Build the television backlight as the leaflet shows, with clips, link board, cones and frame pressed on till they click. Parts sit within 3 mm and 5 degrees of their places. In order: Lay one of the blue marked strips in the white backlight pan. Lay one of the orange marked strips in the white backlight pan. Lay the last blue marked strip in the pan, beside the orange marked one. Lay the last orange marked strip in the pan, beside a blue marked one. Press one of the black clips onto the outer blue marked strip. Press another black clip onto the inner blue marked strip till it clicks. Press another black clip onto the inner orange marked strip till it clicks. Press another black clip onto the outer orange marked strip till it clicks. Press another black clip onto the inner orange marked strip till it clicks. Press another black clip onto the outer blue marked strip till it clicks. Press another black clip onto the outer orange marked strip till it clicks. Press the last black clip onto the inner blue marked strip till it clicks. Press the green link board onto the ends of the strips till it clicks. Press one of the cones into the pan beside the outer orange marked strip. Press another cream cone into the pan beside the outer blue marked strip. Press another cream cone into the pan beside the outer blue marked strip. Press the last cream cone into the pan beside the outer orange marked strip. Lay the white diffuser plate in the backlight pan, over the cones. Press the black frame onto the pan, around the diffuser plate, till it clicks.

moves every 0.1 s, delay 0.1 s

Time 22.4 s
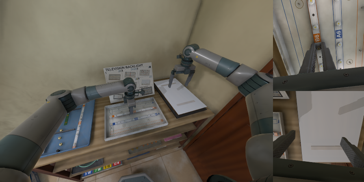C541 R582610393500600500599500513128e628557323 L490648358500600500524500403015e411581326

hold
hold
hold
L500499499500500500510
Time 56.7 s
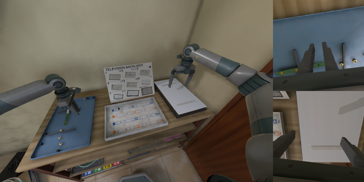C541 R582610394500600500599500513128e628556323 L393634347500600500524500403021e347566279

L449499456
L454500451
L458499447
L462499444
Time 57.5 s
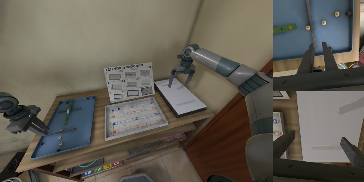C541 R582610394500600500599500513128e628557323 L361635310500600500524500403021e332557230

L487518474
L494515488
hold
hold
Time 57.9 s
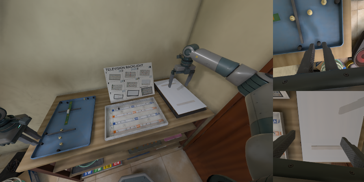C541 R582610394500600500599500513128e628557323 L358640304500600500524500403021e332556224

hold
hold
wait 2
L502500500
hold
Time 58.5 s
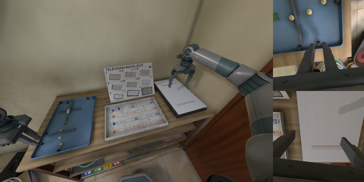C541 R582610394500600500599500513128e628557323 L358640304500600500524500403021e332556224

hold
hold
L501507499
L501515499
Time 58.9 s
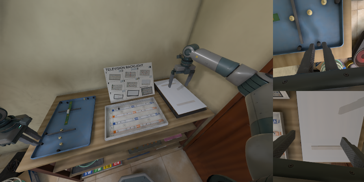C541 R582610394500600500599500513128e628557323 L358641304500600500524500403021e332556224

L501521499
L500520499
L500514499
hold
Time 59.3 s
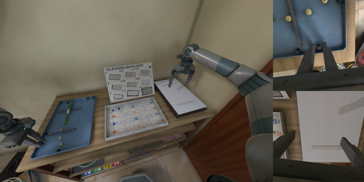C541 R582610394500600500599500513128e628557323 L358648304500600500524500403021e332557226

hold
hold
L501499500500500500478
hold
hold
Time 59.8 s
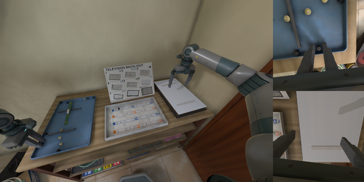C541 R582610394500600500599500513128e628557323 L358648304500600500524500403011e332558226

hold
hold
hold
L500484499
L502470501
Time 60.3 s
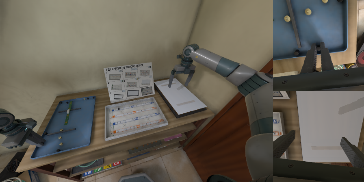C541 R582610394500600500599500513128e628557323 L358648304500600500524500403011e332558226

L513460509
L525463519
L538475530e501508542
L546488537e504511555
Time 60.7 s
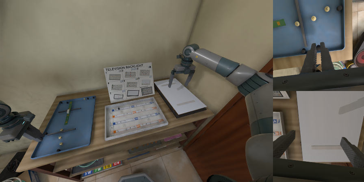C541 R582610394500600500599500513128e628557324 L363636308500600500524500403011e332557228

L551496539
L554499538
L556499533
L558499529501500500500
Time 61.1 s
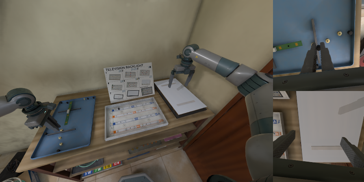C541 R582610394500600500599500513128e628557323 L384635323500600499524499403011e336563252

L561499524
L563499519
L564499514e525509555
L565499510
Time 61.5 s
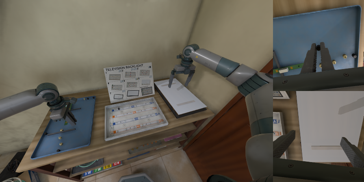C541 R582610394500600500599500513128e628557323 L402634330500600500524500403011e341566267

L565499508
L565499507
L566499507
L565499507
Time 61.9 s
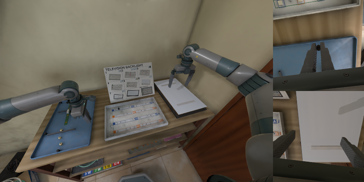C541 R582610394500600500599500513128e628556323 L428634333500600500524500403011e355570290

L565499507
L565499507
L565500507
L564500507e553506541
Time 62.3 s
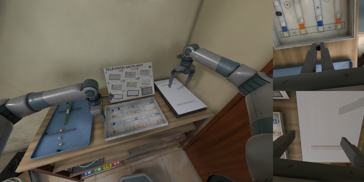C541 R582610394500600500599500513128e628556323 L448634336500600500524500403011e367573303

L560503506e552504536
L553508505
L537516503
L521521501
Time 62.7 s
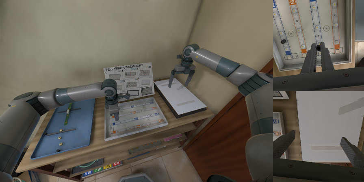C541 R582610393500600500599500513128e628557323 L470637338499600500524500403011e388576318

L508517500
hold
hold
hold
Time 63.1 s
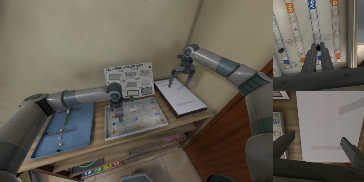C541 R582610393500600500599500513128e628557323 L473642338500600500524500403011e390579318

L499499499
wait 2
L498499499
L497499499
hold
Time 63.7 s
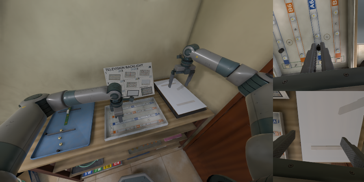C541 R582610393500600500599500513128e628557323 L472642338500600500524500403011e390579318

hold
hold
L499505499
L499511499
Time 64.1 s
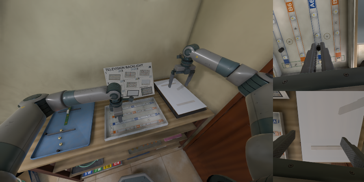C541 R582610393500600500599500513128e628557323 L472642338500600500524500403011e390579318

L499515499
L499515499
L500514500
L500513499
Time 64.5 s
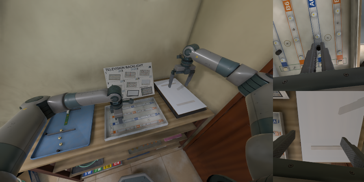C541 R582610393500600500599500513128e628557323 L472647338500600500524500403011e390582317

L500512499
L500514499
L499515499
L499514499
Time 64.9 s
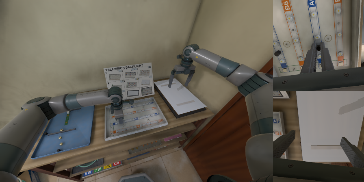C541 R582610394500600500599500513128e628557324 L472648340499600501524501403011e390583318

L499510498
L499506498
L499501498
L499498498
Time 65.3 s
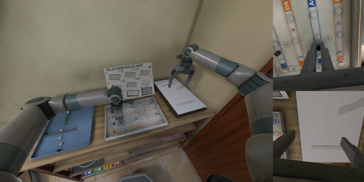C541 R582611394500600500599500513128e628557324 L472648339500600501524501403011e390583317

L500497498
hold
hold
hold
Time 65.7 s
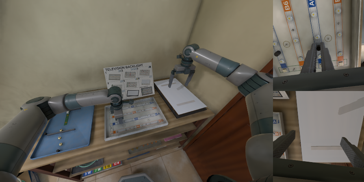C541 R582610393500600500599500513128e628556323 L472648338500600500524500403011e390583316

hold
L500497499500500500511
hold
L499497499
hold
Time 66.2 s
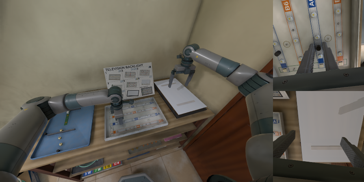C541 R582610393500600500599500513128e628557323 L472647338500600500524500403022e390582317

L499497499
L499485499
L497472500500499500497
L489466506500495500500
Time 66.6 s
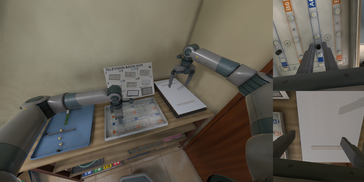C541 R582610393500600500599500513128e628557323 L472644338500600500524500403022e390582317

L479468513500490500500
L469479521500485500500
L461489526500481500500
L456496528500479500500
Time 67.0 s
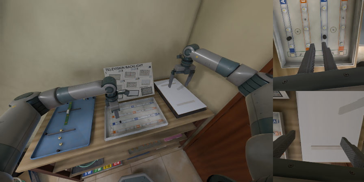C541 R582610393500600500599500513128e628557323 L463635345500600500539500408019e383575315

L455499529500478500500
L455499529500478500500
L456499529500478500500
L455499529500478500500
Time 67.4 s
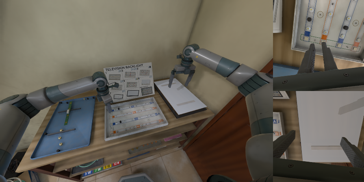C541 R582610393500600500599500513128e628557323 L447634356500600499563499422019e376574310

L455500530501478500500
L455500530501478501500e490495493
L456499530501478501500e492494495
L456499529501478501500e494495496
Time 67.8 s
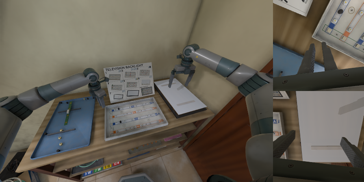C541 R582610393500600500599500513128e628557323 L434635365500600499579500439019e372573307

L456499529501478500500e496496498
L455499530501478500500
L455499530501478500500
L455499530501478500500
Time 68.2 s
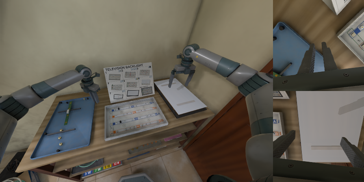C541 R582610393500600500599500513128e628556323 L416634378500600500594500466019e370570306

L455499529500478501500
L456499529500478501500
L457499529501478501500
L460501527501479501500
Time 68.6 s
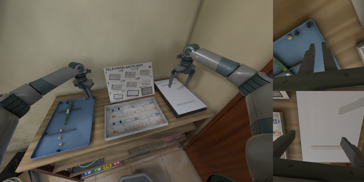C541 R582610393500600500599500513128e628556323 L401634389500600499600500492019e372569308

L463504524501481501500
L473511518501486501500
L483516511
L492514505501497500500
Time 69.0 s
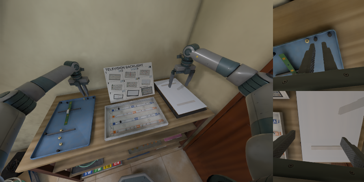C541 R582610393500600500599500513128e628556323 L391637395500600499599500510019e376569311

L497507501
L500502499
hold
hold
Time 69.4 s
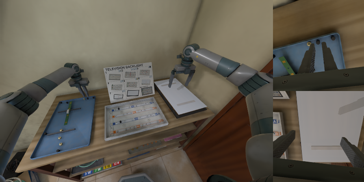C541 R582610393500600500599500513128e628556323 L390640396500600500599500512019e377571311

L500499499
hold
L501499499
hold
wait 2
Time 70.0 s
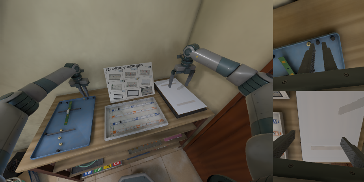C541 R582610393500600500599500513128e628556323 L390640397500600500599500512019e377571312

L500507499
L500516498
L500522498
L500521499e507507503
L500513499e507504504
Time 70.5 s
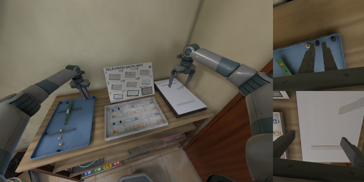C541 R582610393500600500599500513128e628556323 L390644396500600500599500512019e378573311

hold
hold
hold
L500499498500500500481
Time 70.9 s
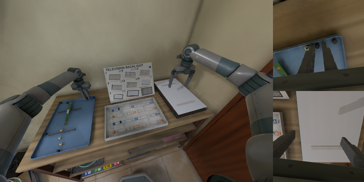C541 R582610393500600500599500513128e628557323 L390648397500600500599500511019e378574312

hold
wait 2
L499499499
hold
hold
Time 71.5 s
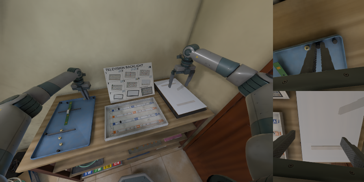C541 R582610393500600500599500513128e628557323 L390648397500600500599500511011e378574312

hold
L500484499
L503470498500501500500
L514460493500505500500
L529464486500509500500
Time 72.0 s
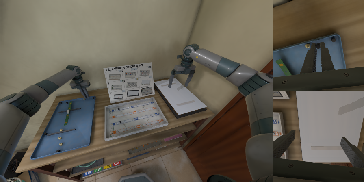C541 R582610393500600500599500513128e628557322 L391641396500600500600500510011e377571311

L544475479500514500500
L553488475500517500500e497499498
L558496473499519500500
L561499472499520499500
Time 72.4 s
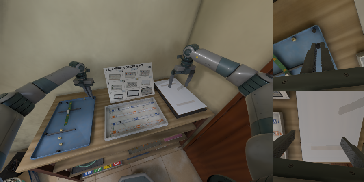C541 R582610393500600500599500513128e628557323 L408634389499600501600501491011e374570310

L562500471499520499500
L562500472499520499500
L561500472499520499500
L560499472499520499500e517502512
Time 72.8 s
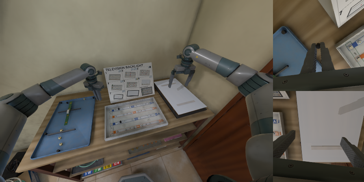C541 R582610393500600500599500513128e628557323 L430634379499600500594501467011e377572312

L560499472500520500500
L560499472500520500500
L561500472500520500500
L560500472499520499500
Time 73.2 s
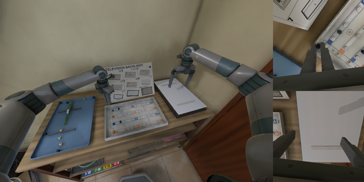C541 R582610393500600500599500513128e628556323 L448634371499600501585501447011e382572315

L560500472499520499500
L559500473499520499500
L555502475500519500500
L548506478500517500500
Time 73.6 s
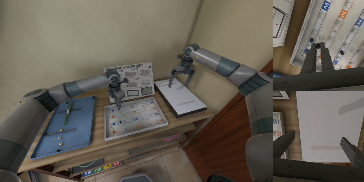C541 R582610393500600500599500513128e628556323 L472635360499600500568500426011e396575322

L534514483500512500500
L520520489500506499500
L508517494
hold
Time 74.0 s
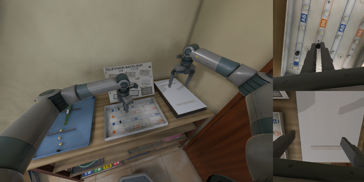C541 R582610393500600500599500513128e628556323 L481641356500600500560500420011e402579324

hold
hold
hold
L499505500
L499511500
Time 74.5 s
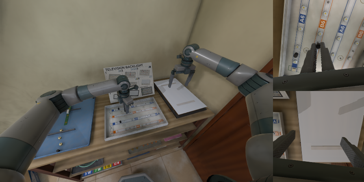C541 R582610393500600500599500513128e628556323 L481641356500600500560500420011e402579323

L499516500e502506499
L499516499
L499514499
L499512499
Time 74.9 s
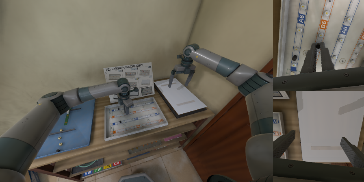C541 R582610393500600500599500513128e628556323 L481647356500600500560500420011e403581323

L500511499
L500514499
hold
hold
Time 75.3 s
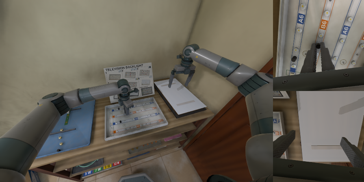C541 R582610394500600500599500513128e628557324 L481648357500600501560501420011e403582324

L499510499
L499506499
L499501499
L500498499
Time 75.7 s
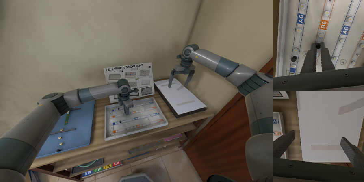C541 R582610394500600500599500513128e628557323 L481647356500600500559500420011e403582323

L500497499
hold
hold
L500497499500500500510
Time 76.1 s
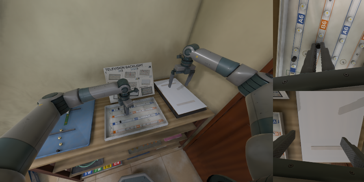C541 R582610393500600500599500513128e628556323 L481647356500600500560500420011e403582323

hold
hold
hold
L499491499
L498477499
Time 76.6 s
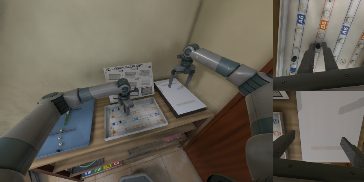C541 R582610393500600500599500513128e628556323 L481647356500600500560500420021e403581323

L491467497501497500500
L478466493500492500500
L462474489500486500500
L449485487500482500500
